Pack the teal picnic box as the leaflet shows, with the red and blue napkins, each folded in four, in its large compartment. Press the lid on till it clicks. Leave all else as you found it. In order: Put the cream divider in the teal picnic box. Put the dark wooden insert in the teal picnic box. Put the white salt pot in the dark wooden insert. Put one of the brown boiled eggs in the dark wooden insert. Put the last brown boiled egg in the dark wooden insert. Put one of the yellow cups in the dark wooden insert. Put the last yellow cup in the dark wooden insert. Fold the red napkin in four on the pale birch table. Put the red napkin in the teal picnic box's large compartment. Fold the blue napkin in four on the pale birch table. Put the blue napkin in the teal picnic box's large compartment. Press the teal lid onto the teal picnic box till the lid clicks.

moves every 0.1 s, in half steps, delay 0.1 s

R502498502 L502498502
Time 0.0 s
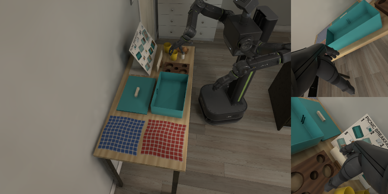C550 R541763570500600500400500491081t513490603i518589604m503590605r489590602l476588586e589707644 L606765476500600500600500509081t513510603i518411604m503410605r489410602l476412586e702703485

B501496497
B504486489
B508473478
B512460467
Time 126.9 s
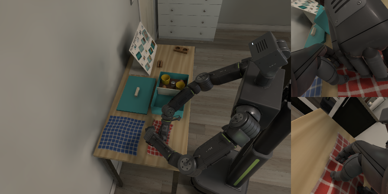C550 R509807407499600498468498405028t512516604i518555606m503558605r490557602l477562592e574739466 L488807412500600501506501400030t512486604i518444605m504444605r490444603l477443592e533742335

Rt501505500i500493499m500495500r500495500l500495500 Lt501493500i500505500m500504500r500506500l500505500
Rt500505500i500493499m500495500r500495500l500495500 Li500505500m500504500r500506500l500505500
Rt500506500i500494500m500495500r500495500l500494500 Lt500492500i500505500m500504500r500506499l501505500
Rt500506500i500495500m500495500r500495500l500494500 Lt500492500i500506500m500504501r500506499l501505500
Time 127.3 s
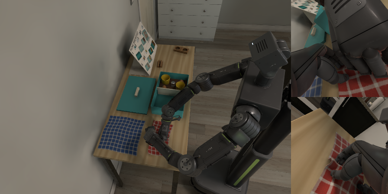C550 R509807407499600498468498405019t512518605i518547605m503552605r490551602l477556592e574739466 L488807412500600501506501400022t512484605i518449606m504449605r490452603l476450592e533742335

Rt500507500i500494500m500495500r500494500l500494500 Lt500497499i500506499m500504500r500506500l500505500
Rt501507500i500494499m500495500r500494500l500494500 Li500507499m500505500l500505500
Rt501508500i500495499m500495500r500494500l500494500 Lt500498499i499507499m500505500r500505500l500505500
Rt501509500m500495500r500494499l500494500 Lm500505500l500504500
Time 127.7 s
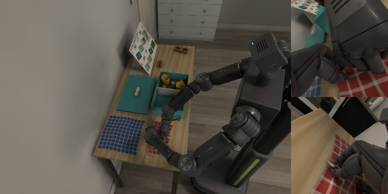C550 R509807407499600498468498405009t512522605i518541605m503546605r489544603l476549592e574739466 L488807413500600502506502400016t512483605i518454606m504454605r490459603l477456592e533742335

Rt501504499m500494500l501494499 Li500506498m500505500
Rt501505499m500496500l501495499 Lm500505500
Rt501512497i499497499m501498499 Lt500492499i500502499m500500499
Rt502518495i499495498m501498498 Lt501486498i499503499m500501499
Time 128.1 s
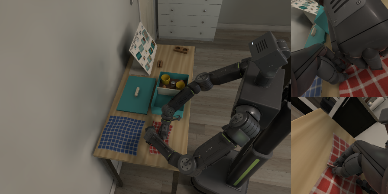C550 R509807407499600498468498405002t512525605i518538604m503540606r489540602l477541592e574739466 L488807413500600502506502400009t513482604i518461604m504460605r490462602l476460592e533742335

Rt502521493i499492496 Lt501481496i499506498m500502498
Rm500497498 Lt501483496
R502496502 L500494500t501485496i499507497m500504499
R502478502 L500476500m500504499
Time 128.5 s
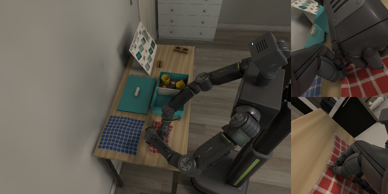C550 R509807407499600498468498405000t511528605i516539604m504540605r489540602l477540591e574739466 L488807412500600502506502400000t513474604i518462604m503460604r490462602l476460592e533742335

R502460502 L500460500t501486496m500505499
R504448502 L502448502t501485495e491474484
R506456500 L506454502m501504498
R506470500 Lm501504498
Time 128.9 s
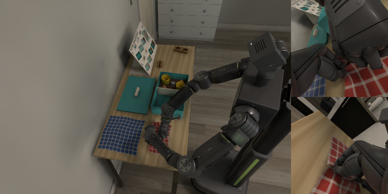C550 R509803407499600498468498405000t511528605i516540604m503540605r489539602l477540591e573737470 L487803412500600502506502400000t513473604i518462604m503462605r490462602l476460592e533740333

hold
L502496500
hold
hold
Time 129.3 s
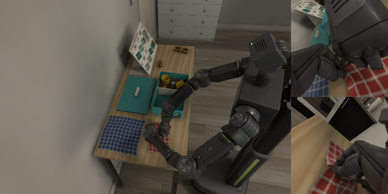C550 R509799407499600498468498405000t511528605i516540604m503540605r489539602l477540591e573735471 L488799412500600502506502400000t513473604i518462604m503462605r490462602l476460592e532738332

R504476502 L504476500
R504450502 L502450500
R502416502502500500500 L502414502498502500500
R504390502 L504388504
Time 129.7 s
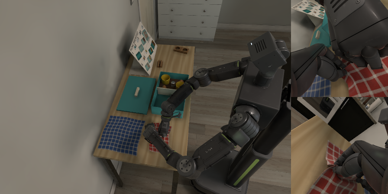C550 R509796407499600498468498405000t511528605i516540604m503540605r489539602l477540591e573734473 L488797412500600502506502400000t513473604i518462604m503462605r490462602l476460592e532737331

R508374512502500498500e486432543 L509374514498500500500
R517372527502500498500 L515372527498500500500
R530396559 L530394557
R545426588502498498500 L543424588498498498500
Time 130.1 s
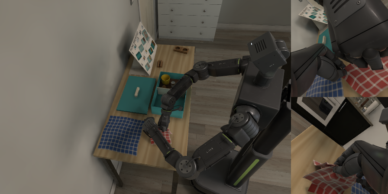C550 R510778408499600499468499405000t511528605i516540604m503540605r489539602l477540591e571724480 L488778414500600501506501400000t513473604i518462604m503462605r490462602l476460592e529730329

R556456614 L554454612
R561476624e560486608 L559474624e471510585
R559492628 L559490626e477514591
R555504624502498498500 L555502622502498502500e484518595
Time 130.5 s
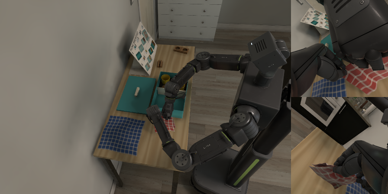C550 R517769424499600500468500405000t511528605i516540604m503540605r489539602l477540591e577720496 L495769429501600500507500400000t513473604i518462604m503462605r490462602l476460592e525730339

R549516620504498498500 L548514618504498502500e492522596
R542526614506498496500 L542522614506500502500
R536534611 L536530609508500502500
R530540603506500496500 L532540603
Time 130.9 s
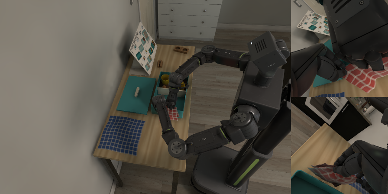C550 R524770443500600502469501405000t511528605i516540604m503540605r489539602l477540591e588719510 L503770449500600501507501400000t513473604i518462604m503462605r490462602l476460592e523733354

R526550593508500498500 L527550591508500502500
R523558581508500498500 L523558579508500502500
R520566565508500498500 L518566563508500502500
R516572553508500496500 L516572551508500502500
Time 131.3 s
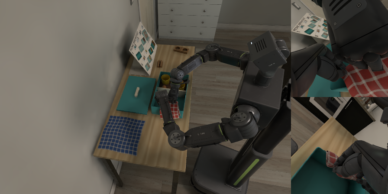C550 R528778459501600505469505405000t511528605i516540604m503540605r489539602l477540591e596722516 L507778465500600504507504400000t513473604i518462604m503462605r490462602l476460592e525737367

R514574544508500496500 L514576544508500502500
R513574540510500498500e506522496 L511576538508500502500
R513570540510500498500e506520496 L511572538508500502500
R514564542510500498500e506518496 L513566540508500502500
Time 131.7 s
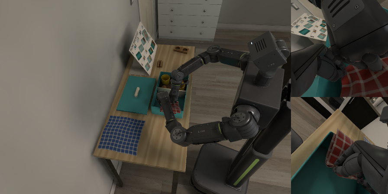C550 R531789467504600509469509405000t511528605i516540604m503540605r489539602l477540591e599726516 L509789473500600508507508401000t513473604i518462604m503462605r490462602l476460592e529743375

R514558544508500498500e510518498 L514560544508498502500
R514552546508500498500e508516498 L514552546508498502500
R514544546508500498500 L514546542508500502500
R511536540t503518494i501491496 L513536538508500502500
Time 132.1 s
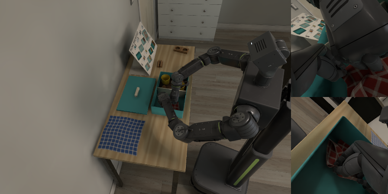C550 R532799475505599513469514406000t511528605i516540604m503540605r489539602l477540591e600729516 L511799480500599512507512401000t513473604i518462604m503462605r490462602l476460592e534747382

R509524528506500500500t503512496i501496498m500502499r500504501l498505501 L509522528t500490497i499502499m500498499r499495501l499496501
R507510518t502501499i501509501m500511501r500509500l498510501 L507508516t500499500i500489502m500489501r499488501l499489501
R504500510t501492500i500517502m500516501r500517500l500518501 L504500508t499506500i500481501m500479502r499482500l500482500
R504496506t501490500i500517500m500514500r500513500l501515500 L504496506t499508501i500481501m500484501r500487500
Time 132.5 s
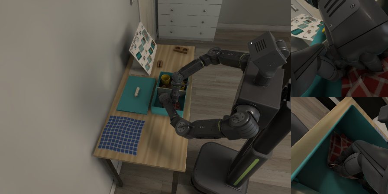C550 R534804480505599516470517406000t512530604i518542605m503544605r489543602l476544592e602730516 L512804486499599515507515401000t513472604i517460605m503458605r489457603l476456593e537748388

R502494504m500508500l501509499 L504494506i500487499m500490499r501493499
R502494504r500505500l501504499 L502494504t500503500i500495499r501495500l501496499
R502494504i500501500 L502494504l501498500
R502490504 L502490504r500498500
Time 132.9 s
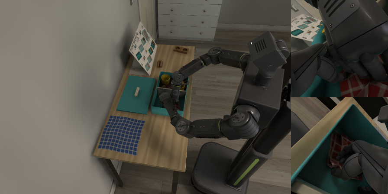C550 R534804482505598517470518406025t513521604i518558605m503558605r489556602l477559592e602730517 L513804487499599516507516401025t512479605i518442605m503442605r490444602l476441592e537748389

R502472500498500500500 L502472500498500500500
R502448498494500502500 L502448496496500500500
R500416494492500502500 L502416492492500500500
R500392494490500504500e515456525 L499390486490498500500e459454484
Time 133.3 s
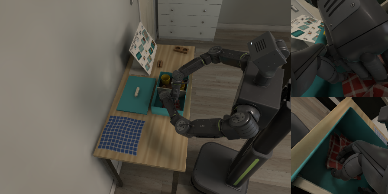C550 R534800482505599516470516406025t513520604i518558605m503558605r489558602l477560592e603728518 L513800488499599515507515401025t513479604i518442605m503442605r490442602l477440592e536747389

R504382510486506505500e525452531 L495380468488494498500
R509386536484514505500 L490386446486486499500
R517412569484524505500 L485412419484478497500
R521440591484530505500 L482440401484470497500
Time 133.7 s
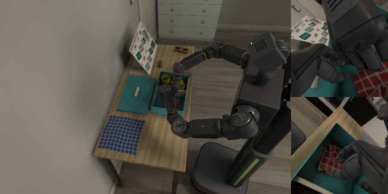C550 R534783484503600509467509406025t513520604i518558605m503558605r489558602l477560592e608721523 L512783484499600509510509401025t513479604i518442605m503441605r490442602l477440592e529740384

R521466591486528505500 L482464405488472496500
R519480573490522504500 L485480423490476496500
R512488546494514502500 L490490450
hold
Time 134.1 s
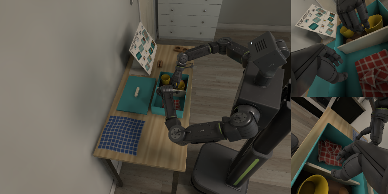C550 R537775497501600501453501412025t513520604i518558605m503558605r489558602l477560592e618719528 L509775469499600502525502403025t513479604i518442605m503441605r490442602l477440592e525738372

L498498488
hold
hold
hold
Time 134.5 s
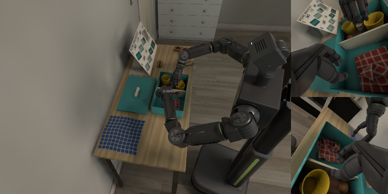C550 R538775500500600500450500413025t513520604i518558605m503558605r489558602l477560592e619719528 L508775466500600500528500404025t513479604i518442605m503441605r490442602l477440592e525737370

hold
hold
R500500496 L502498496
L502498494
hold
R502498496
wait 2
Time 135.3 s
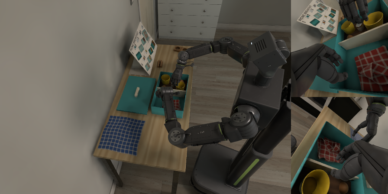C550 R538775500500600500450500413025t513520604i518558605m503558605r489558602l477560592e619719528 L509775466500600500528500404025t513479604i518442605m503441605r490442602l477440592e525737369

hold
R498502492502508502500t500504500i500496500m500495500r500495500l500495500 L485500481500494500500t500507500i500493500m500494500r500493500l500493500
R496508488502518502500 L469502461500486500500t500508500i500492500m500493500r500492500l500492500
R493516480502530502500t500504500i500496500m500495500r500495500l500495500 L445504434500476500500
R491520476500540502500t500503500i500497500l500498500e504498502 L429506413502468502500
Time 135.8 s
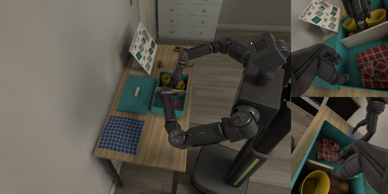C550 R537776499500600500446500416018t513523604i518555605m503554605r489554602l477556592e620719529 L506775463500600500532500405037t513485604i518436605m503436605r490435602l477433592e525737368

R489524470500546502500i500499500 L418508397502462502500
R487524470500550502500t499500500i500499500 L412508391502460502500
R487526468502550502500t500502500i500499500m500499500 L410508389500458500500e503488426
R487524468502550502500t501507498i500496499m500498499 L410508389500458500500e503484432
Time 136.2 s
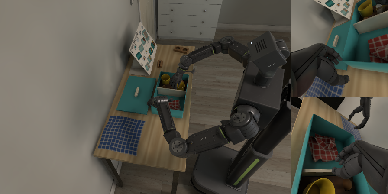C550 R535780495500600501426500433015t513525604i518553605m503552605r489552602l477554592e621718529 L493776447500600501550501414040t513487604i518434605m503435605r490434602l477432592e525737356

R487526468502550502500t500501500i500499500m500500499 L410508389500458500500
R487524468500552502500m500501500 L408508389500458502500
R487526468500552502500 L408506389500458502500
R485526469502552504500 L410506389500458502500
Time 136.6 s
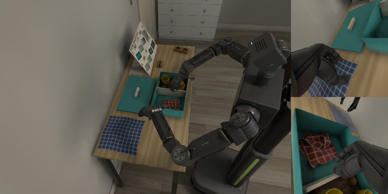C550 R533784490500600502410501456012t513527604i518551605m503552605r489552602l477554592e620720528 L478778429499600501569501428040t513487604i518434605m503435605r490434602l477432592e526735345

R485526471502552504500i500501500 L412506391500460502500
R487526470502552502500 L418508399500464502500
R487526470502552502500 L433506416500470502500
R487526470502552502500 L450504436500476502500
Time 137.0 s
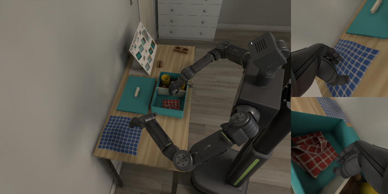C550 R530789485500600503401501483013t513527604i518552605m503552605r489552602l477554592e617726525 L463779412499600501583502444040t513487604i518434605m503435605r490434602l477432592e527734338

R485526473502552502500 L471500461
R487528472502550502500
R489538476502544500500
R491550480502536500500
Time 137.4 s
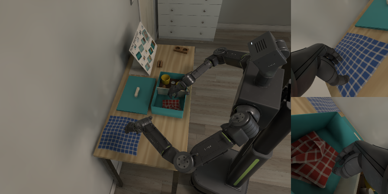C550 R528793481501600504401500511013t513527604i518552605m503552605r489552602l477554592e613734520 L458780406498600501587502451040t513487604i518434605m503435605r490434602l477432592e528733336

R495558486502524500500
R498556490e485528475
R495540486
R489522480498500502500
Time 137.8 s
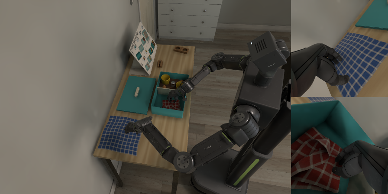C550 R526802479502600505403500524013t513527604i518552605m503552605r489552602l477554592e609740515 L458780406498600501587502451040t513487604i518434605m503435605r490434602l477432592e528733336

R485508473 L502498500
R481500469496500502500
R481498467
R481498467496500502500
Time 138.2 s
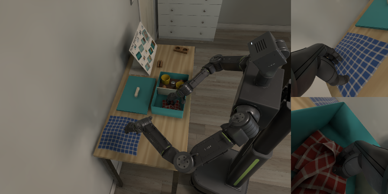C550 R524804474501600503403500524013t513527604i518552605m503552605r489552602l477554592e607742512 L458780406498600501587502451040t513487604i518434605m503435605r490434602l477432592e528733336

R481500467496500500500
R481498467496500502500
R481498467494500502500
R481498469494500502500
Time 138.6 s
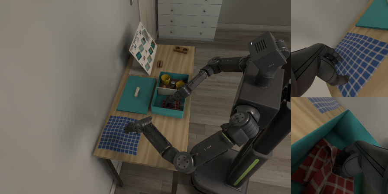C550 R520804469500600501403500524013t513527604i518552605m503552605r489552602l477554592e603744508 L458780406498600501587502451040t513487604i518434605m503435605r490434602l477432592e528733336

R479498469492500502500
R479498469490500502500
R479498469490500502500
R481498469488500504500e481502483
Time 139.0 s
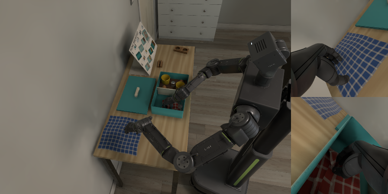C550 R517804464500600497403500524013t513527604i518552605m503552605r489552602l477554592e600745505 L458780406498600501587502451040t513487604i518434605m503435605r490434602l477432592e528733336

R483498469490500504500
R483494471490500504500
R487480482
R492460492
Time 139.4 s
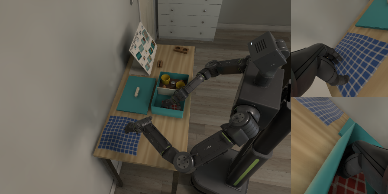C550 R513804459498600491403500524013t513527604i518552605m503552605r489552602l477554592e597745502 L458780406498600501587502451040t513487604i518434605m503435605r490434602l477432592e528733336

R496438502
R496422504500500500500
R494404504504500498500e479456519
R490394502508500498500e468448513
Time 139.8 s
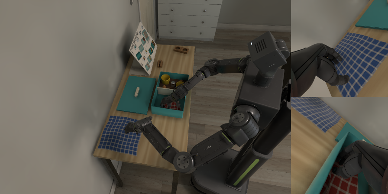C550 R512794458497599490403500524013t513527604i518552605m503552605r489552602l477554592e596743503 L458780406498600501587502451040t513487604i518434605m503435605r490434602l477432592e528733336

R474398497512500496500
R460410490514500495500
R451434486512500496500
R456456488510500498500
